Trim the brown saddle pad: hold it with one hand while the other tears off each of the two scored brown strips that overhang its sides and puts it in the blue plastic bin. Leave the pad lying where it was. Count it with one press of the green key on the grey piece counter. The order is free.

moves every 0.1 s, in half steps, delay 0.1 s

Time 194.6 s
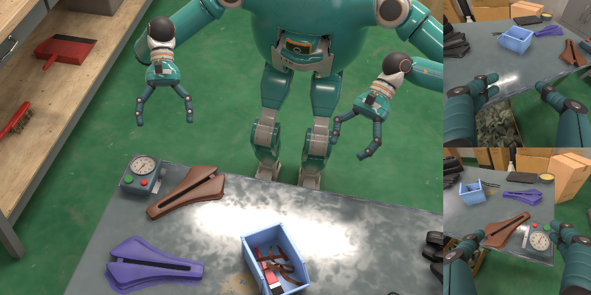C549 R461726478505557418400499494110t500436645i512563647m488563647e437747573 L576734460448557436422500563060t500539646i512462647m488462647e674728510

hold
hold
hold
hold
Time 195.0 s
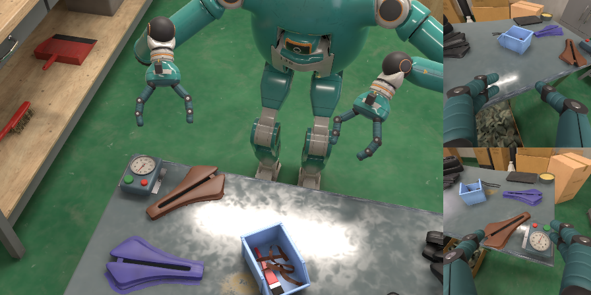C549 R461726478505557418400499494110t500436645i512563647m488563647e437747573 L576733460448557436422500563060t500539646i512462647m488462647e674728510

hold
hold
hold
hold
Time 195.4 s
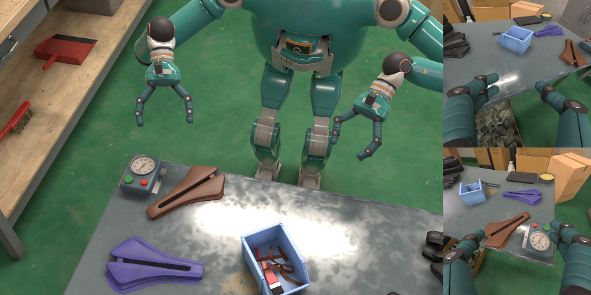C549 R461726478505557418400499494110t500436645i512563647m488563647e437747573 L576733460448557436422500563060t500539646i512462647m488462647e674728510

done
